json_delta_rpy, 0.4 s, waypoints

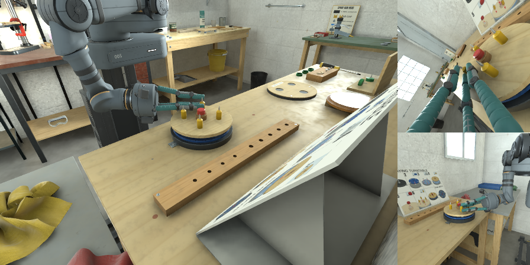R 439 100 934, 61 79 -9, 76 -61 -21, 21. Base. Camera 911 -285 1213, -66 53 -54, 64 77 -3

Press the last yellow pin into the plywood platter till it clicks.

{"arm": {"position": {"x": 0.3, "y": 1.0, "z": -5.0}, "rotation": {"roll": -0.7, "pitch": 0.2, "yaw": 0.1}, "grip": 0.09}, "base": {"forward": 0.0, "left": 0.2, "turn_left": 0.0}}
